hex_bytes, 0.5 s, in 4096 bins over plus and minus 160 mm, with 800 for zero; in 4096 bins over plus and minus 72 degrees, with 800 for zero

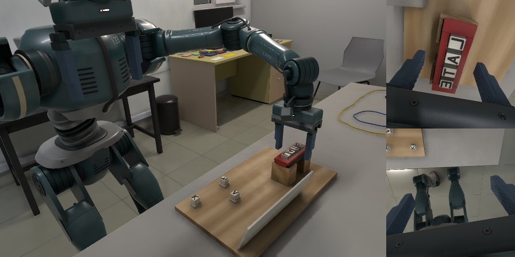R -145 112 433, 0 100 0, -59 0 -81, 110. L 237 376 620, 0 100 0, -67 0 74, 72. Base. Camera 1266, -3 43 90, 100 7 0

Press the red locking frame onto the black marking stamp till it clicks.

8008008008008008000008027FA4F8800800800467800800800
